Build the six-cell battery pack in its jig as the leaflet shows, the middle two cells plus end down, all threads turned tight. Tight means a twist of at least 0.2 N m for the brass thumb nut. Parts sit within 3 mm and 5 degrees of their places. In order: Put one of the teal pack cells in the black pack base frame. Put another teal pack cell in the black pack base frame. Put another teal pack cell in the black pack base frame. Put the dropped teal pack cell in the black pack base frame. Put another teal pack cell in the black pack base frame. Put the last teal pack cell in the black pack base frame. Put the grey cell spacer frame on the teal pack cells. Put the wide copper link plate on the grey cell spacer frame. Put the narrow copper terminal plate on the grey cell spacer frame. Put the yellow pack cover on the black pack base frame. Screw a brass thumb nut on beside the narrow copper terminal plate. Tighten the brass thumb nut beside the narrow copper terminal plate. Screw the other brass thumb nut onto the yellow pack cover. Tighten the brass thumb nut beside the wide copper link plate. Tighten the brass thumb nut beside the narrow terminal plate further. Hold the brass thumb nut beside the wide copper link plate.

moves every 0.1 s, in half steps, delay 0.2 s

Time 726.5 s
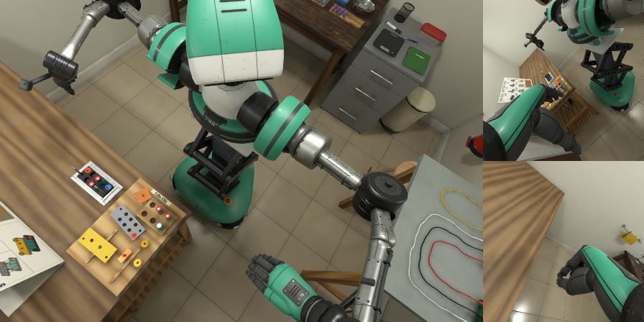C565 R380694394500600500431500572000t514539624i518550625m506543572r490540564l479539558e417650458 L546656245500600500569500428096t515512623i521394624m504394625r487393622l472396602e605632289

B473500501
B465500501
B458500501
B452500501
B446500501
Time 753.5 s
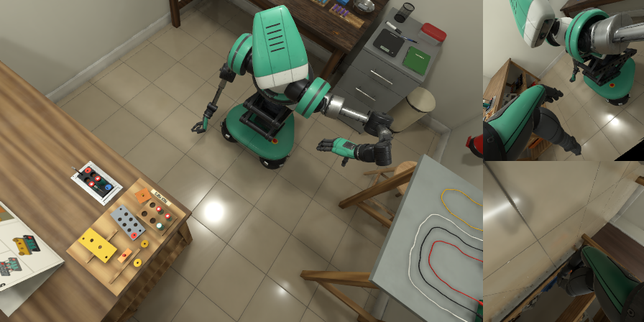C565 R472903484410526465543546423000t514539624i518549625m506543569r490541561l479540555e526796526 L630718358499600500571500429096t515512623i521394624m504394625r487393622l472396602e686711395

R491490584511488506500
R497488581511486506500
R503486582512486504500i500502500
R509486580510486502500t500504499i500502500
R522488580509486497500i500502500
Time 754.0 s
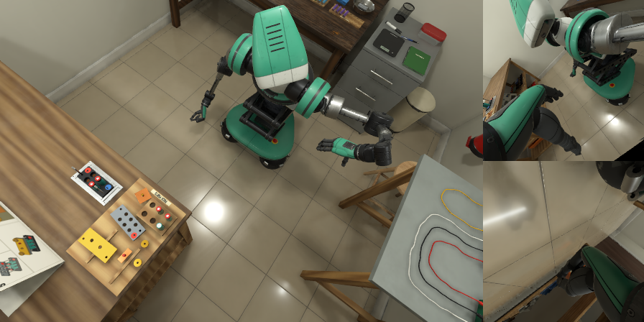C565 R469900507414526456550557435000t514539624i518549625m506543569r490541561l479540555e521791535 L630718358499600500571500429096t515512623i521394624m504394625r487393622l472396602e686711395

R535492572509486495500i500502500
R544494566507488495500i500502500
R553496561505490493500t500503498i500502500
R558494558504490490500i500502500
R560494556504490490500i500502500
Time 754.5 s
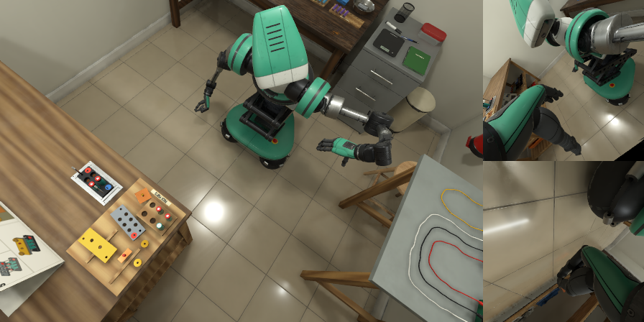C565 R479898526421532448560559445000t514539624i518550625m506543569r490541561l479540555e522787541 L630718358499600500571500429096t515512623i521394624m504394625r487393622l472396602e686711395

R560492554504492490500t501504499i500502500
R561492552502492490500i500502500
R563490551502492488500i500502500
R566490545502494488500i500502500
R568488543502494488500i500502500
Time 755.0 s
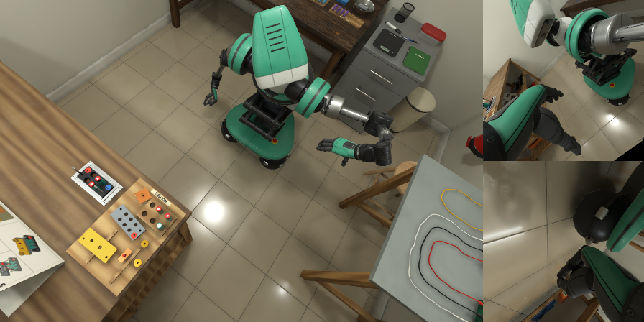C565 R493896538428540444568555451000t514539623i519549625m506543569r490541561l479540555e525785543 L630718358499600500571500429096t515512623i521394624m504394625r487393622l472396602e686711395

R571488540500494488500i500502500
R571488538500496486500i500502500m500500499
R574488532500498486500i500502500
R571488527500498488500i500502500
R556490519498498489500i500502500
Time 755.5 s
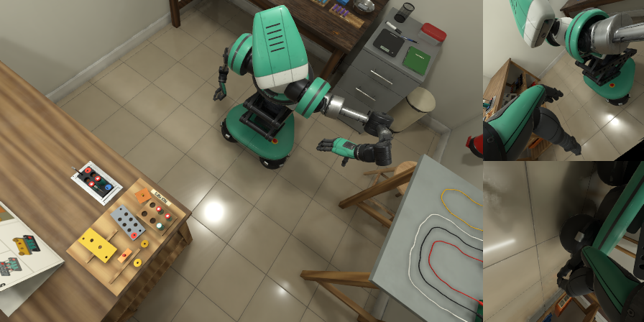C565 R512894549435549442576547455000t514539623i519549625m506543568r490541561l479540555e530784547 L630718358499600500571500429096t515512623i521394624m504394625r487393622l472396602e686711395

R537494512i500502500
R518496503499500496500i500502500
R506498501i500502500
Ri500502500
Ri500502500
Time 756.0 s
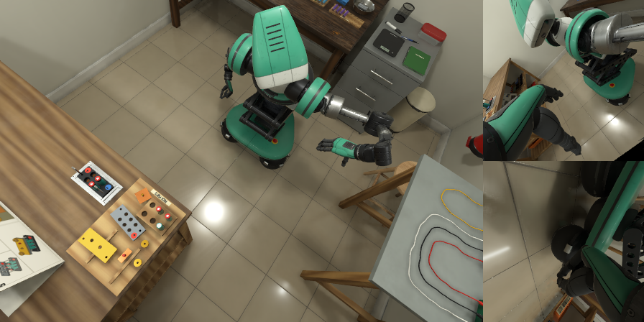C565 R523892553439553441579541455000t514539623i519549625m506543568r490541561l479540555e534783548 L630718358499600500571500429096t515512623i521394624m504394625r487393622l472396602e686711395

Ri500502500 L500498500
R498494498i500502500e498492502 L502490502e502490502
R497484495500500502500i500502500e500482502 L504480503e504482503
R497472495i500502500e504472503 L503468505498500500500e504472501
R498464498i500502500e508464501 L502462502e504466499
R498456498498500500500i500502500e510456504 L502454502498500502500e504454501
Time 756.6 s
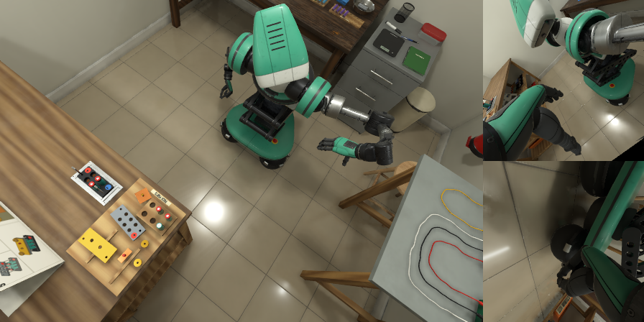C565 R522890552439552440579541455000t514539623i519549625m506543568r490541561l479540555e534780548 L630715358499600500571500429096t515512623i521394624m504394625r487393622l472396602e687707396

R498448498i500502500e508434528 L502446500e503442505
R500446500i500502500e506426537 L500444502e503436509
R500452500i500502500e506438523 L500452502e505436509
R500458498i500502500e509452509 L500458500e504438511
R500456500i500502500e509454508 L500458498e504438511
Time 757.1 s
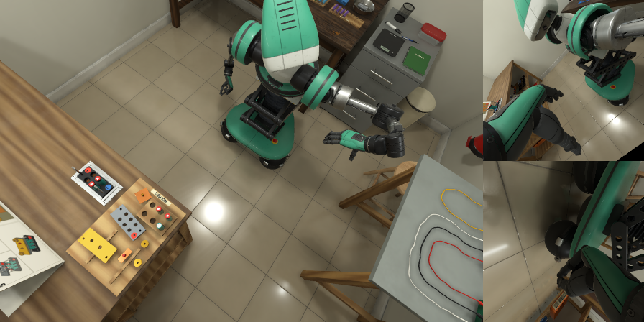C565 R522879552439552440579541455000t514539623i519549625m506543568r490541561l479540555e535767553 L631703359499600499571500429096t515512623i521394624m504394625r487393622l472396602e688696397

R500454500i500502500e509452509 L500456500e504434511
R500458500i500502500e510456504 L500458500e504436511
R502458498i500502500e511454508 L500456500e504436511
R502458498i500502500e511456506 L500458500e502438511
R502454500i500502500e510450512 L498456500e502436511
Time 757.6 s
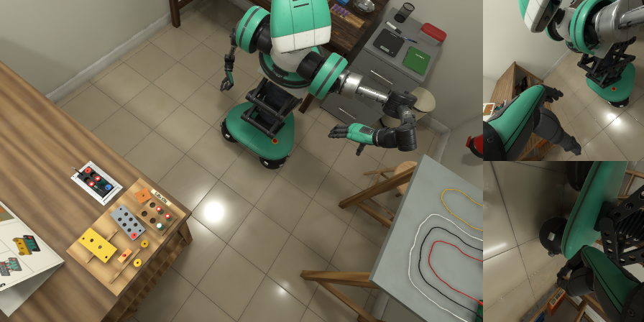C565 R521867552439551440579541455000t514539623i519549625m506543568r490541561l479540555e537755555 L631692359499600499571500429096t515512623i521394624m504394625r487393622l472396602e689679400

R500456500i500502500e509454508 L498460500e503438509
R500456502i500502500e509452509 L500458500e501438508
R500460500i500502500e509456506 L500460500e501442508
R500460502i500502500e509460506 L500462500e501444506
R500460502i500502500e509456509 L500460500500500500500e499446506
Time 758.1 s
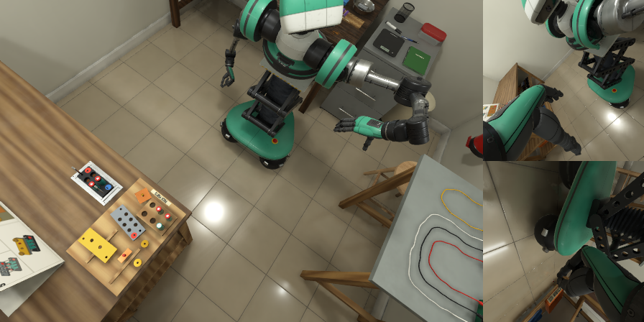C565 R522856552439552440579541455000t514539623i519549625m506543568r490541561l479540555e540742558 L630681359499600499570500429096t515512623i521394624m504394625r487393622l472396602e689662402

R502460502i500502500e507458509 L500462498e499448504
R502462500i500502500e507458507 L498462498e499448504
R502462500i500502500e507460505 L498462500e499448504
R502462502502500500500i500502500e505460505 L500462500500500500500e499450504
R501460504i500502500e506458503 L500460500e499450504
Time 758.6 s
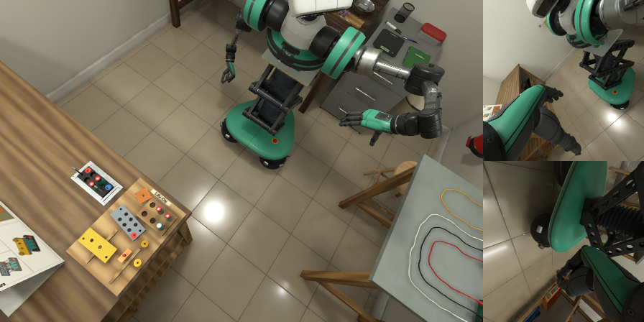C565 R522845552439552440579541455000t514539623i519549625m506543568r490541561l479540555e542729560 L630670359499600499570500429096t515512623i521394624m504394625r487393622l472396602e689645404

R502456502i500502500e505454507 L498458498e497446504
R502456502i500502500e505456507 L498460498e496448501
R500460502500500498500i500502500e503464496 L498464498e498452502
R502470502i500502500e494486461 L498472500502500500500e500458502
R502480500i500502500e495492467 L498482498e500472500
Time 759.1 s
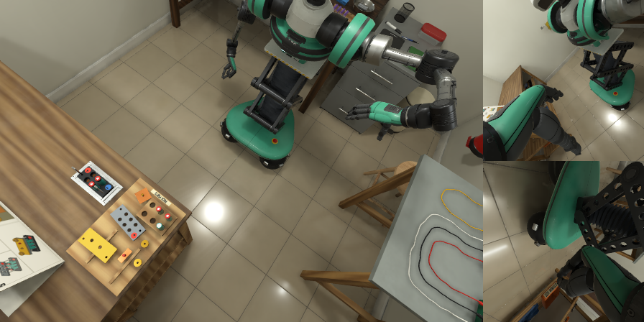C565 R522834553439552440579541455000t514539623i519549625m506543568r490541561l479540555e544718561 L630659358499600499570500429096t515512623i521394624m504394625r487393622l472396602e688632405

R500490500i500502500e500492490 Le500490498
R502498502i500502500e501496506
Ri500502500e501498504
Ri500502500
Ri500502500
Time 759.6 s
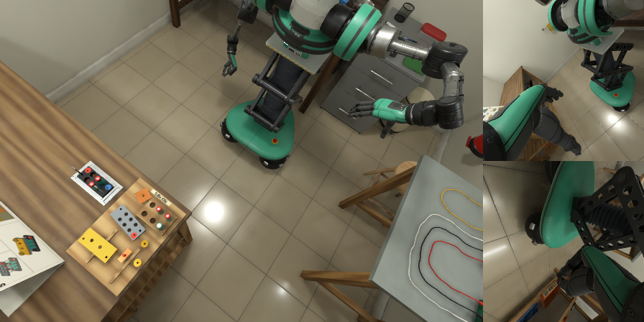C565 R523830553439553440580541455000t514539623i519549625m506543568r490541561l479540555e543717557 L630657358499600500570501429096t515512623i521394624m504394625r487393622l472396602e688628405

Ri500502500
R499500496i500502500
R495500479496498499500i500502500
R492500450490494500500i500502500
R487498417482488499500i500502500
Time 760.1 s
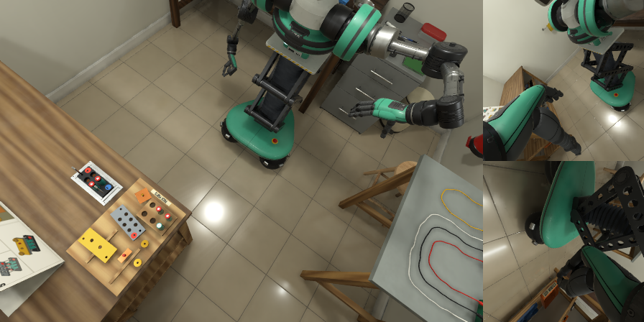C565 R522830551440552440580540455000t514539623i519549625m506543568r490541561l479540555e543717557 L630656358499600500570501429096t515512623i521394624m504394625r487393622l472396602e688628405

R486494386476484498500i500502500
R483486355470480499500i500502500
R484476331464474500500i500502500
R486462307458468499500i500502500
R489442290453462501500i500502500
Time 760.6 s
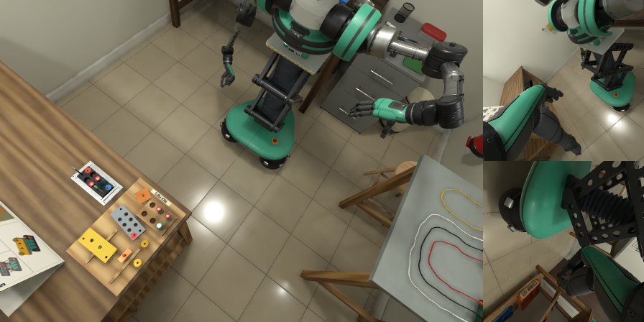C565 R520827519451536421587530460000t514539623i519549625m506543568r490541561l479540555e539720551 L630656358499600500570501429096t515512623i521394624m504394625r487393622l472396602e688628405

R495420278451458502500i500502500
R505398276449452504500i500502500
R517376278446444506500i500502500
R528356288446438510500i500502500
R541338304447434514500i500502500
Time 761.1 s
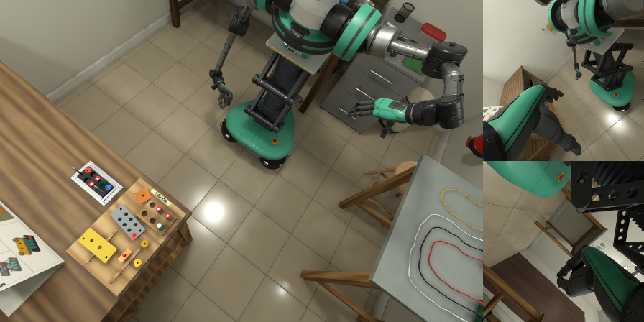C565 R522804461488495401597519487000t514539623i519549625m506543568r490541561l479540555e529723535 L630656358499600500570501429096t515512623i521394624m504394625r487393622l472396602e688628405

R554326328448430518500t500503499i500502500
R563320356450426524500i500502500
R571320388453422531500i500502500
R574328417458420538500i500502500
R574340445461422544500i500502500
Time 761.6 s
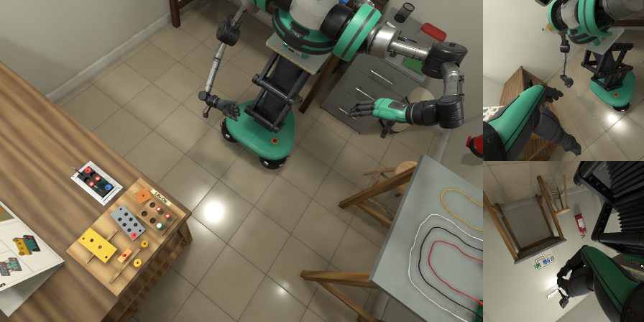C565 R537763423544459420588536530000t514539623i519549625m506543568r490541561l479540555e519720517 L630656358499600500570501429096t515512623i521394624m504394625r487393622l472396602e688628405

R570356471464424551500i500502500e448436417
R560376491464428559500i500502500e448426423
R538400500461434569500i500502500e453420430
R514426500453442576500i500502500e455416438
R491440494447448579500i500502500e460412449
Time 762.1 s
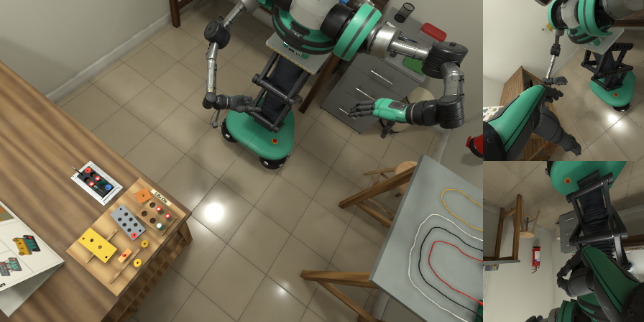C565 R557725415598481489522583551000t514539623i519549625m506543568r490541561l479540555e503701492 L630656358499600500570501429096t515512623i521394624m504394625r487393622l472396602e688628405

R475446490447452579500i500502500e464410458
R468446487449454577500i500502500e470408463
R462444484452458575500i500502500e474408470
R458440483454462572500i500502500e479410478
R456436483459464568500i500502500e484414485
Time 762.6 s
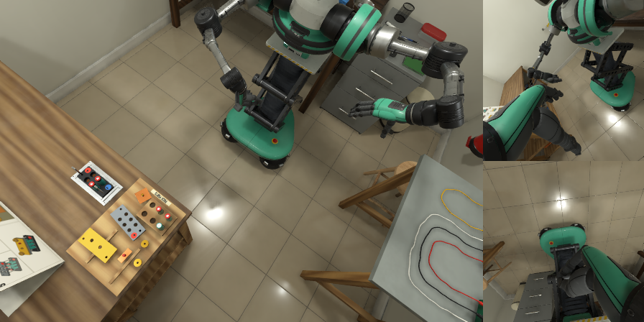C565 R551713414582551524447585501000t514539623i519549625m506543568r490541561l479540555e494678482 L630656358499600500570501429096t515512623i521394624m504394625r487393622l472396602e688628405

R458434485464468563500t501504499i500502500e487420490
R462434486466472559500i500502500e491426494
R466436486471476554500i500502500e494432497
R471438489474480549500i500502500e498438500
R477444492477482541500i500502500e500446502
